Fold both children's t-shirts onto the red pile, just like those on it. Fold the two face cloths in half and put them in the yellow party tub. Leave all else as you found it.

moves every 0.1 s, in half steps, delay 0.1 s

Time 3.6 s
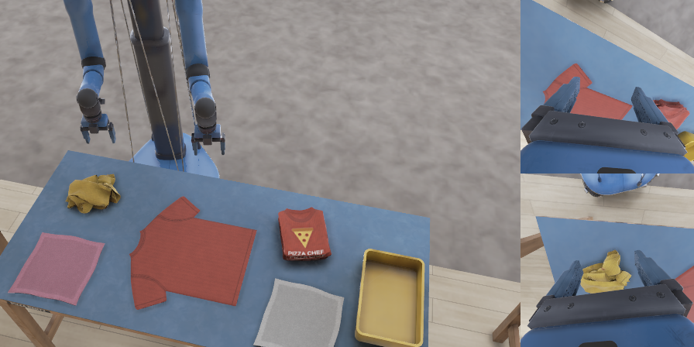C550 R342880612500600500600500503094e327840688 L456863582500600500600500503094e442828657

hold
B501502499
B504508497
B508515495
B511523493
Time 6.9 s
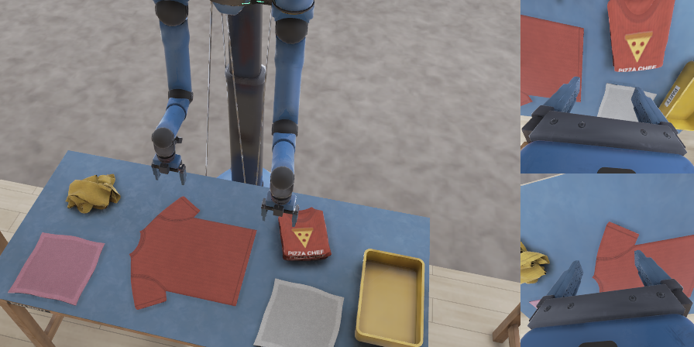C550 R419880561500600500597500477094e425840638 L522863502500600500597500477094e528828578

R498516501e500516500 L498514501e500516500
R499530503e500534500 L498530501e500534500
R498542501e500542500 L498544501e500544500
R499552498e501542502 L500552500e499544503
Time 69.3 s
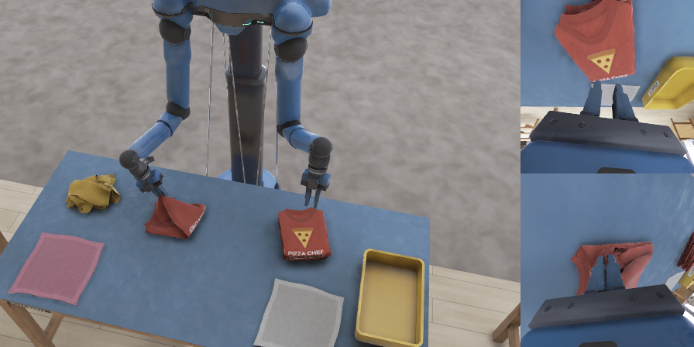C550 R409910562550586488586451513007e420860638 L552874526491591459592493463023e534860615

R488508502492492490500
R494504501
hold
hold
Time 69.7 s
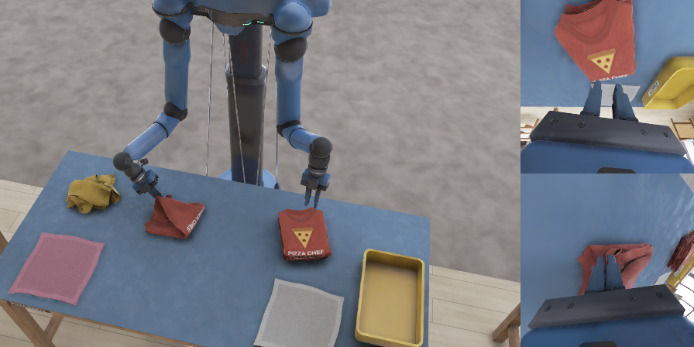C550 R407912562556582487582447520007e418859637 L552874526491591459592493463023e534860615

hold
hold
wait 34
R500500500499498498526
hold
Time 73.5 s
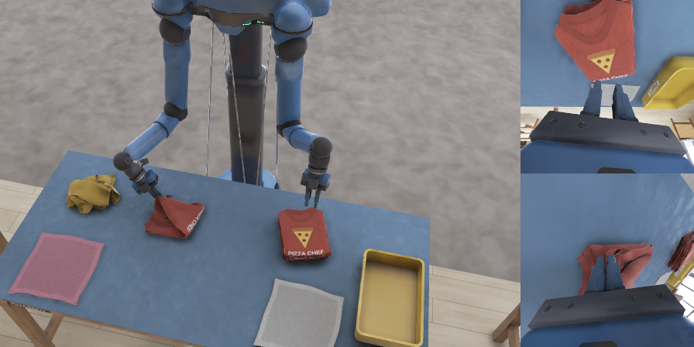C550 R407912562556582487583447520007e418859637 L552874526491591459592493463023e534860615

R500498500500500500500
hold
hold
hold
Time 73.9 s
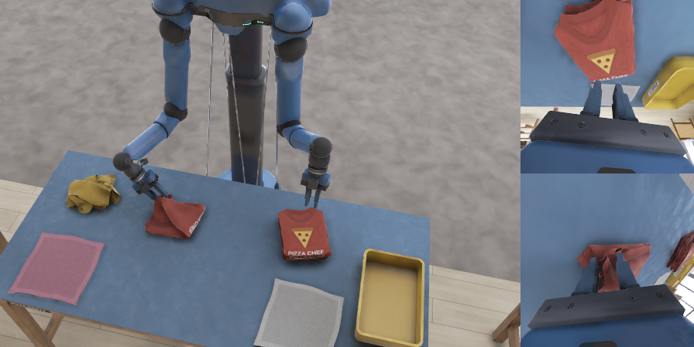C550 R407912562556582487582447520033e418859636 L552874526491591459592493463023e534860615

R496500502
R489498506
R478494510502500499500
R466494514502502499500
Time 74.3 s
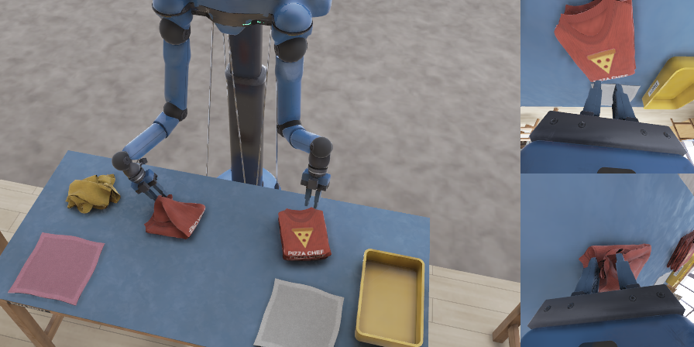C550 R406912563556582487582447520033e418859637 L552874526491591459592493463023e534860615

R462494514503502501500
R461494512503504501500
R466490509504504503500
R471486505507508505500
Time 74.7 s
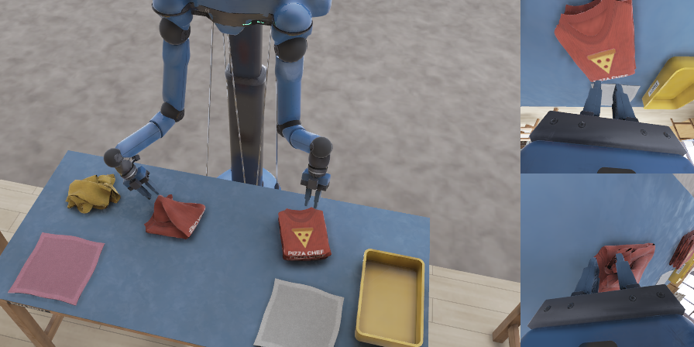C550 R397910566556582487583446517033e415859635 L552874526491591459592493463023e534860615

R474480498509512509500
R476474493509512513500
R480466488509510513500
R482464485510510510500
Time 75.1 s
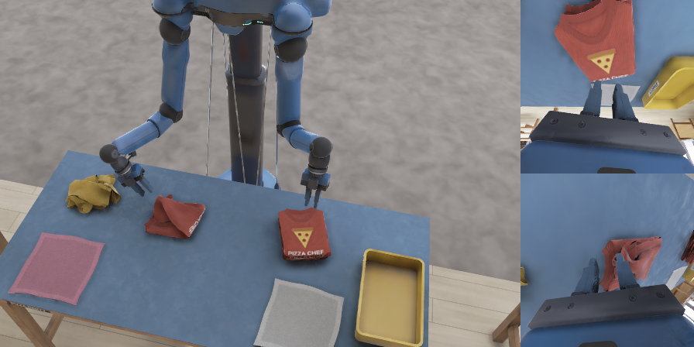C550 R391905565548587489588452507033e413859634 L552874526491591459592493463023e534860615

R486466483508510510500
R491472484507508508500
R495480491505506504500
R498490496501502502500
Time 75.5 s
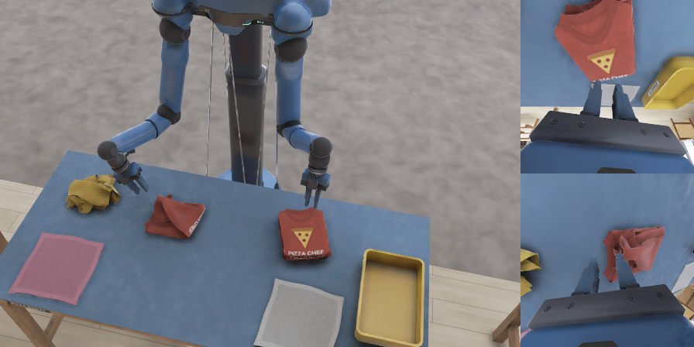C550 R389898561542590491591458498033e412858630 L552874526491591459592492463023e534860616

hold
hold
R506498490497492504519
R511494483496484509500
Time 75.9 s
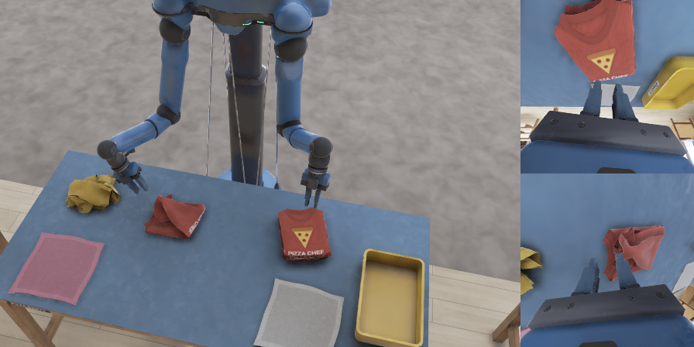C550 R389898561541591491591459498033e412857630 L552874526491591459592492463023e534860615

R514492476495476512500
R518492470493472513500
R518494470493472515500
R517494473493470515500
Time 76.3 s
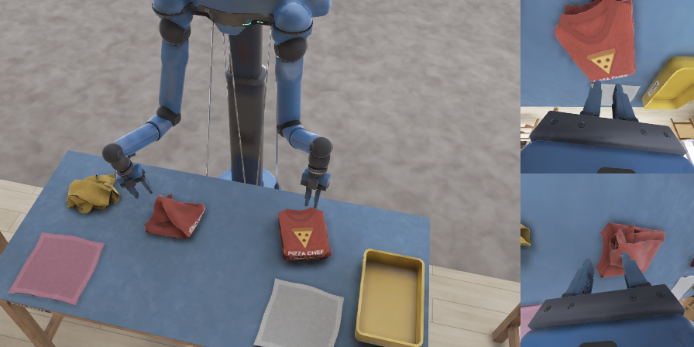C550 R392896555534594494593468517052e412857627 L552874526491591459592492463023e534860616

R517494473493470515500
R516496475493470515500
R515498478493470515500
R514498479493472515500
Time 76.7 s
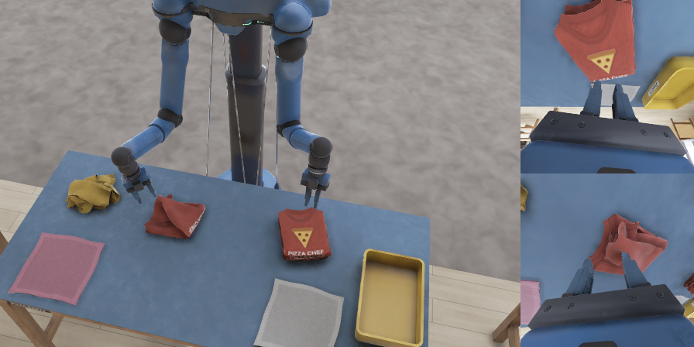C550 R396895549523597495589481540052e414856623 L552874526491591459592492463023e534860615

R514498479493472515500
R513500482493470513500
R512502484495470512500
R510504485499468510500
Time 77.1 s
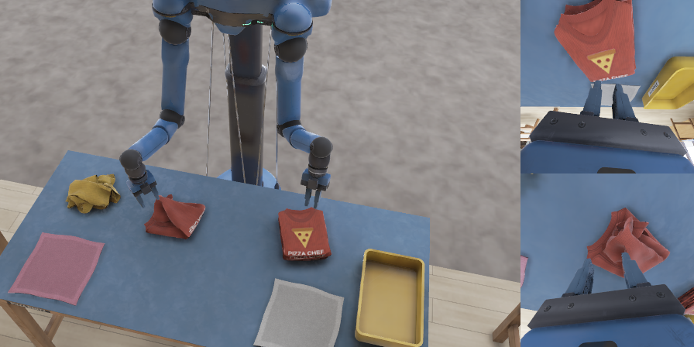C550 R399895545514599494579493561052e416856622 L552874526491591459592493463023e534860615

R510508485500468509500
R510514485501468511500
R511520487503468510500
R510524490502468508500
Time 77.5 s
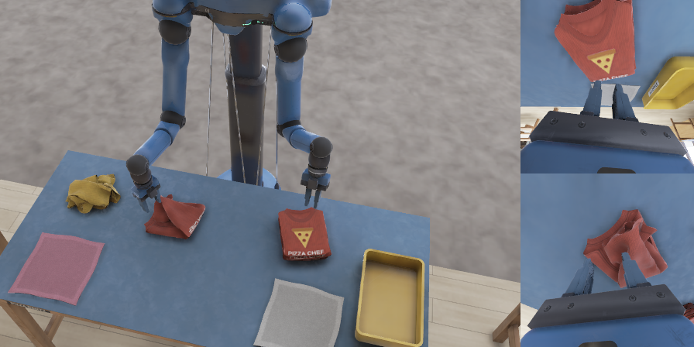C550 R401898542507600497562498578052e418855619 L552874526491591459592492463023e534860616

R507524492502468508500
R505522493500472509500
R504518495501480506500
R504512498500486504500
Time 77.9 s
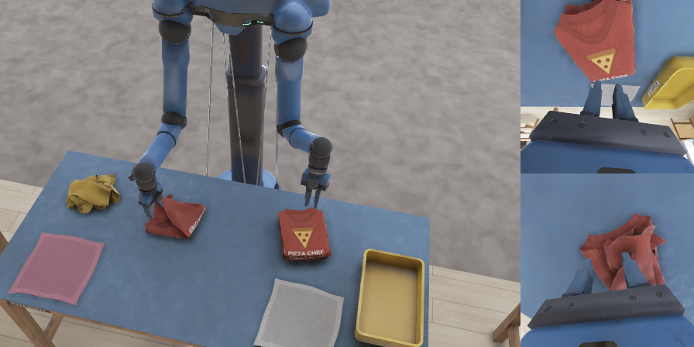C550 R403903540501600500543500590052e419855617 L552874526491591459592493463023e534860615

R502504499
R500502500500498500500
hold
hold
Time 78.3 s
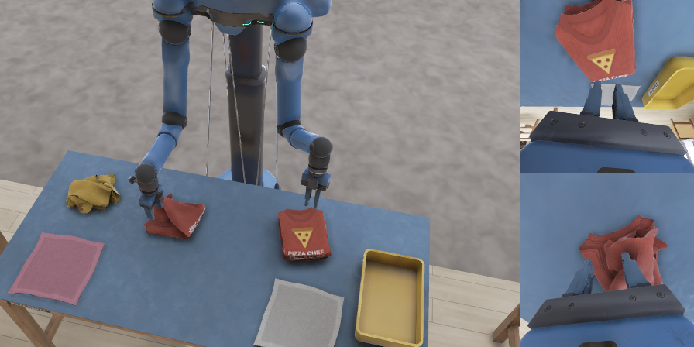C550 R403905540500600500539500592052e419855617 L552874526491591459592493463023e534860615

R500508500500498500500
R501518502500496500500
R501528502500494500500
R501534502499494498500
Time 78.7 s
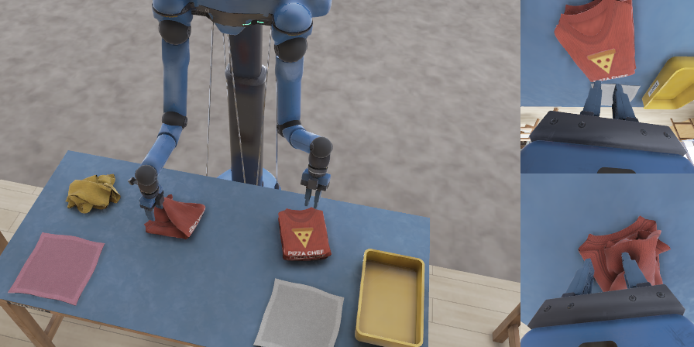C550 R403907540500600500537500593052e419855617 L552874526491591459592493463023e534860615

R501534502499494498500
R500530500500494500500
R500522500500494500500
R501514502
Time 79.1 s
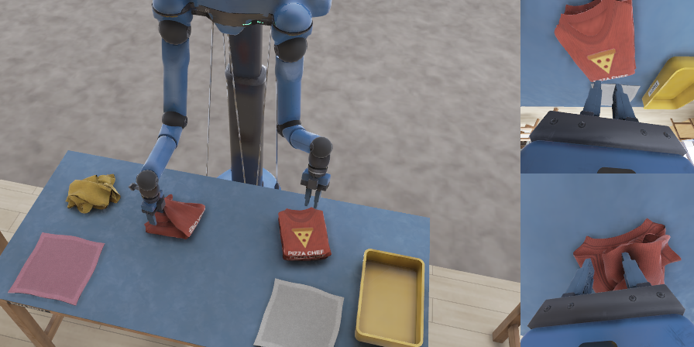C550 R403915540500600500532500595052e419855618 L552874526491591459592492463023e534860615

R501508502
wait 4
R500500500500500500492
hold
hold
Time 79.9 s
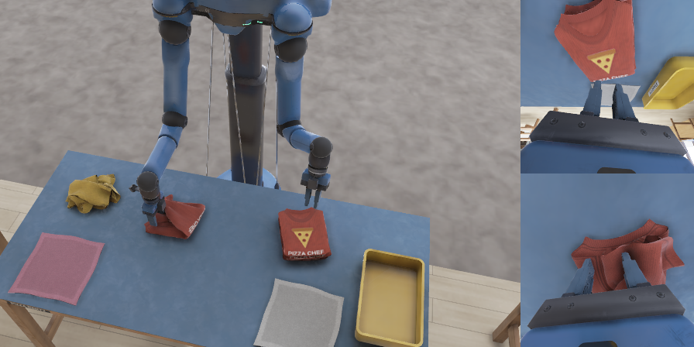C550 R403916540501600500531500595052e420855618 L552874526491591459592493463023e534860615

hold
R498498501500500500492
hold
R500500500500500500492
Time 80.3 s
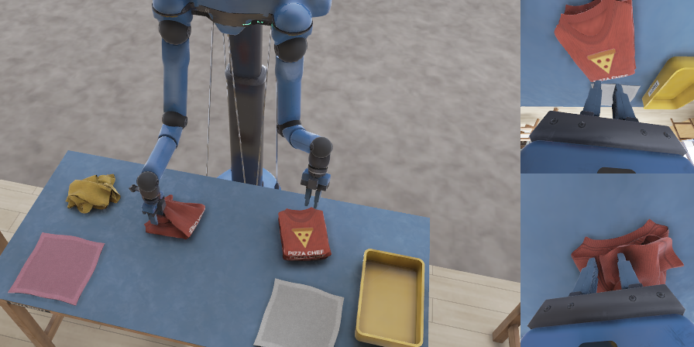C550 R403916540501600500531500595036e419855618 L552874526491591459592493463023e534860616

hold
R500500500500500500492
hold
R500498500500500500492
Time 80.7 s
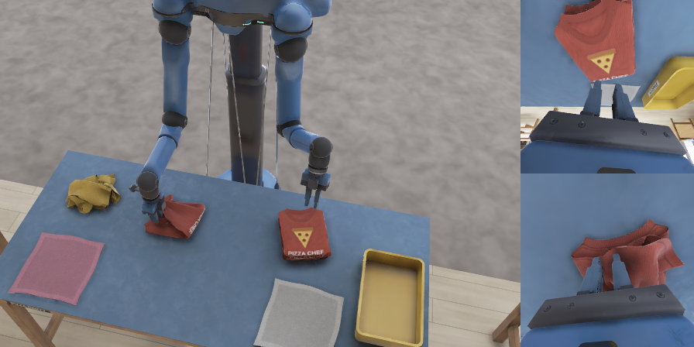C550 R403916540501600500531500595020e419855618 L552874526491591459592493463023e534860615

hold
R500500500500500500495
hold
R500500500500500500497
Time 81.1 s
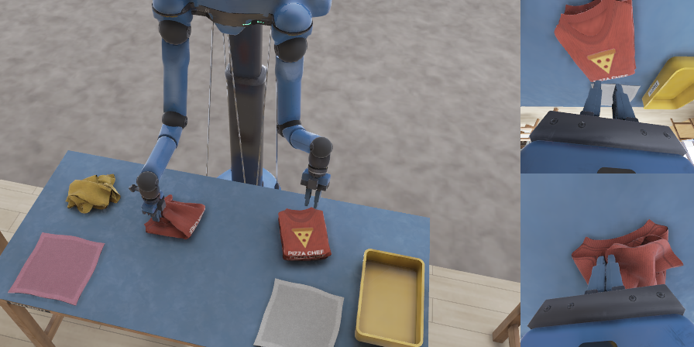C550 R403916540501600500531500595005e419855618 L552874526491591459592493463023e534860615

hold
hold
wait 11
R496488497502498499500
R493476495504498495500
